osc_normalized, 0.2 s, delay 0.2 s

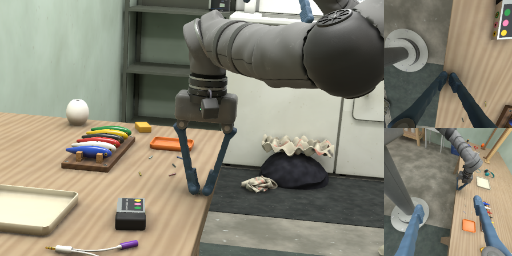R 396 -222 308, 2 79 -61, 91 24 34, 124. L 511 99 13, 0 0 -100, 100 -4 0, 5. Camera 439 1130 362, 9 -97 -23, -99 -10 6

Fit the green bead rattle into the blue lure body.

[0.000, 0.000, 0.000, 0.000, 0.000, 0.000, -1.00, -0.011, -0.002, 0.002, 0.004, -0.034, -0.004, 0.88]
